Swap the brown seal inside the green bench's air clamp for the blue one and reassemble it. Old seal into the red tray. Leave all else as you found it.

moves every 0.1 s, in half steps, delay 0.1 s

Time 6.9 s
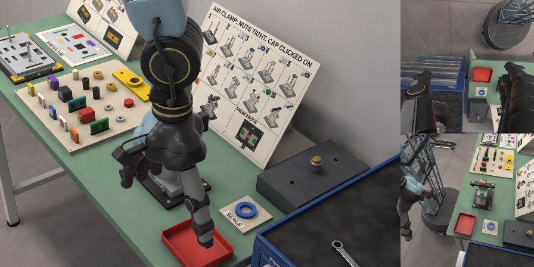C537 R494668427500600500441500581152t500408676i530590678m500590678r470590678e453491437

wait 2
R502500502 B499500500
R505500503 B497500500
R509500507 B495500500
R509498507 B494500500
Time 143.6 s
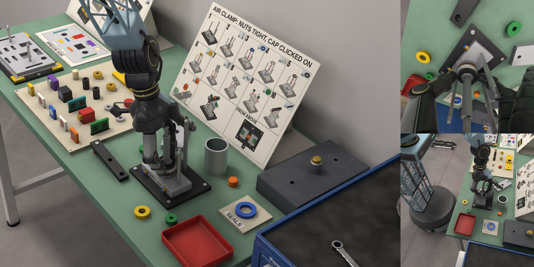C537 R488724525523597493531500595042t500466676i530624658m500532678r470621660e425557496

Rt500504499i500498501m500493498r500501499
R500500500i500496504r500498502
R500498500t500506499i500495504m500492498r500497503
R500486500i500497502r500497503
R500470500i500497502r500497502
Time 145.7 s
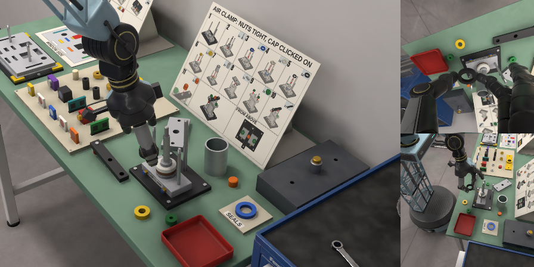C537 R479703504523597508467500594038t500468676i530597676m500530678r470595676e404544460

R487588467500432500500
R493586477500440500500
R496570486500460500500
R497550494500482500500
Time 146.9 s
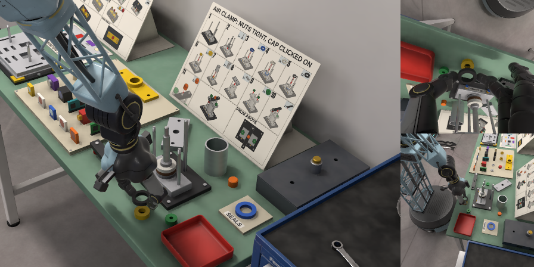C537 R475728496515597519422500562039t500468676i530598674m500530678r470599674e422562439

R500530500i500499500m500491498r500499500
R498536500i500496502r500495502
R498532500t500503500i500497501m500495499r500498501
R500520500i500502499r500502499
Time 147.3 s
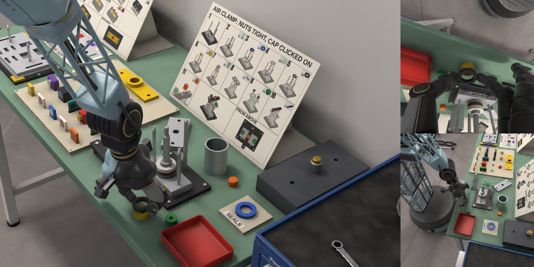C537 R475733496515597519422500562039t500468676i530600673m500530678r470600673e426565443

R500508498i500504498r500505498
R500502498t500504499i500505497r500505497
Ri500505498r500504498
hold
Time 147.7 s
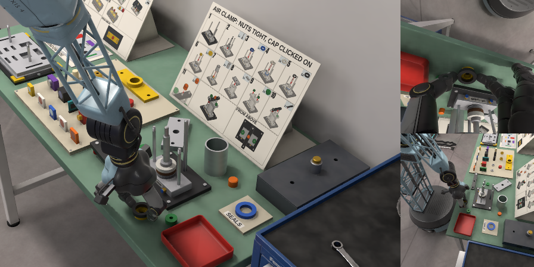C537 R475736495515597519422500562039t500467676i530603672m500530678r470603672e429565446

Ri500502499r500502499
Rt500501500i500499500m500498500r500499500
Rt500499500i500498501m500501500
hold
Rt500499500
Rt500499500i500499500m500501500
Rt500497500m500502500
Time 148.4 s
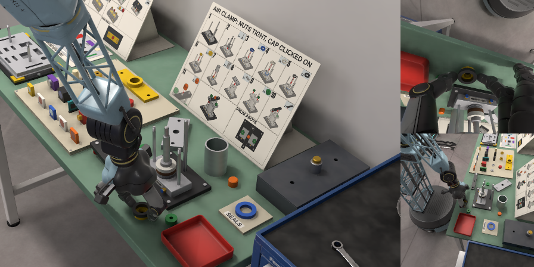C537 R475736495515597519422500562042t500466676i530605671m500532678r470604671e429565446

Rt500495500m500504500
Ri500505497r500505498
Ri500512493r500512493
Rt500499500i500513491r500515490
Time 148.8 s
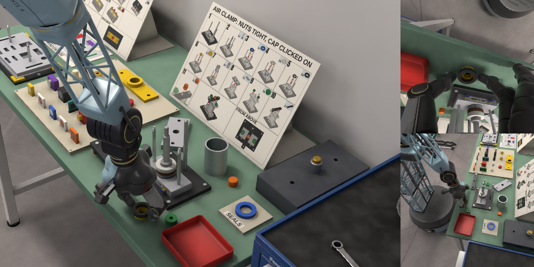C537 R475736495515597519422500562049t500463676i530605671m500535678r470606670e429565446

R500480500i500513490r500512491
R500454500i500510492r500509493
R500422502500508500500t500498500m500503500
R501402508502520500500i500504497r500503497
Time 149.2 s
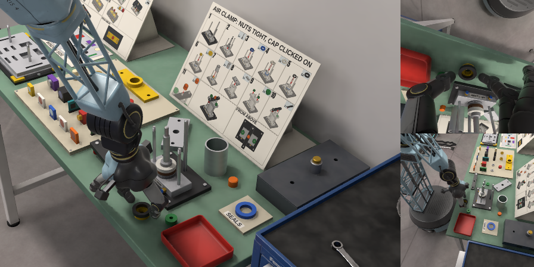C537 R476732495515597519422500562051t500462676i530620660m500536678r470621660e425564443

R505390520502534498500t500498500e416442493
R508388529504548497500r500501499e417440515
R515390538504558497500e422434553
R521392552503562495500r500503497e426434583
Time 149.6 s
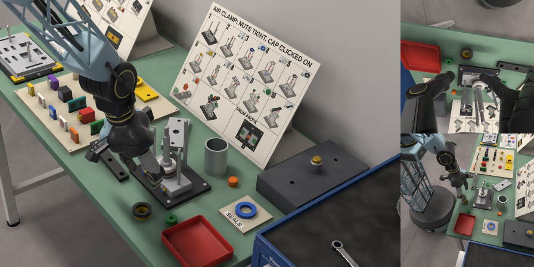C537 R477710499521597516438501578055t500460676i530625657m500538678r470621660e409552442

R525408563501558496500r500504496e447450584
R526430569501552496500e476474562
R527458567501546496500e508494543
R526496559501540496500e537510535
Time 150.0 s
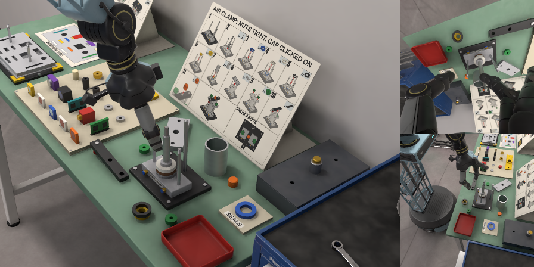C537 R481691510529596507475500597055t500460676i530625657m500538678r470621660e398541457

R521528552500536498500e557524537
R516550540500534498500r500505496e569534531
R512560529499534496500e570538527
R507568519499536496500r500503497e568536537
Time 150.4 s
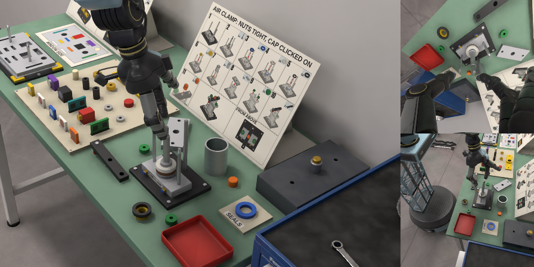C537 R486694521531595499503500600055t500460676i530625657m500538678r470622659e408546464

R506574515499536496500e565538550
R504584514499534496500e566542556
R501588508499528496500
R500570502500518498500e543534547
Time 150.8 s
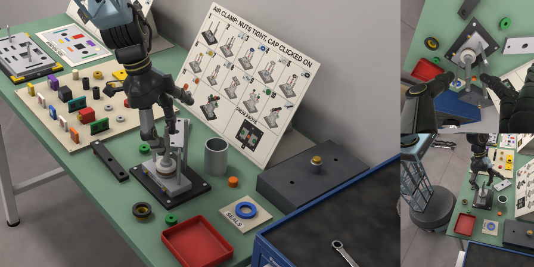C537 R488709525532594490529500596055t500460676i530625657m500538678r470625656e423554473

R498542500
R496516499
R498506498
hold
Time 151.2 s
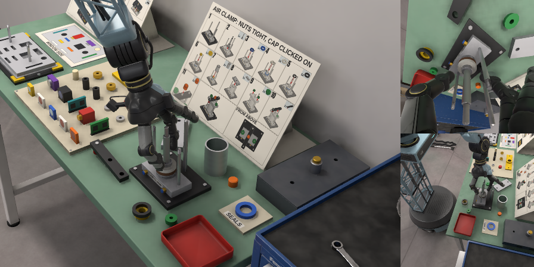C537 R488720525532594487537500593055t500460676i530625657m500538678r470625656e429559479

hold
R498520500
R498538500
R500540500
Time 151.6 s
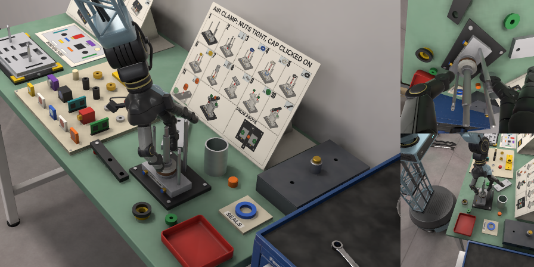C537 R488721525532594488536500593055t500460676i530625657m500538678r470625656e430560480

R500524500t500502500m500498500
Rt500505500m500495500
Rm500495500
R500500500t500505500m500494500
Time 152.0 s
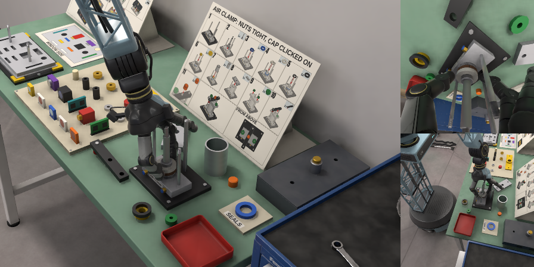C537 R488727525532594488536500593052t500461676i530625657m500537678r470625656e434564482

Rt500502499m500498499r500499501
Rt500504499i500497502m500493498r500497503
Rt500507498i500493506m500489497r500493506
Rt500508498i500493506m500488497r500493506
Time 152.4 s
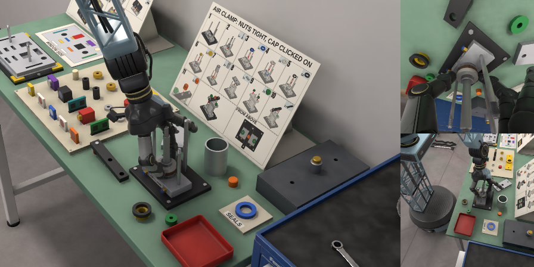C537 R488727525532594488536500593045t500465676i530623659m500533678r470624658e434564482

R500498500t500508498i500492506r500492506
R500484500i500492506r500492506
R500466500i500492506r500492506
R500440500i500492505r500492505e463464483
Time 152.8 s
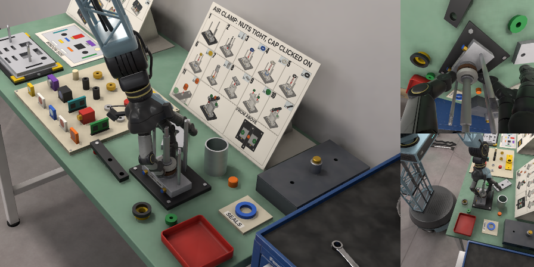C537 R488725525532594488536500593043t500465675i530613666m500532678r470614665e433563482

R498420500i500492505r500492505e450456476
R500408500i500492505r500492505e440450474
R500406500i500492505r500492505e436454476
R502406500r500492504e436456476
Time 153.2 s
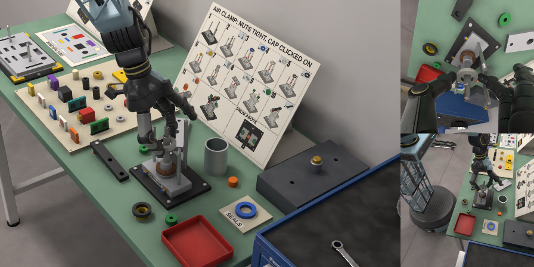C537 R488708525532594488536500593043t500465675i530604672m500532678r470605672e423554478

R500410498e436460478
R494428485500490500500e440464474
R486454470500478500500r500496501e442468472
R479490448500460500500e449474467
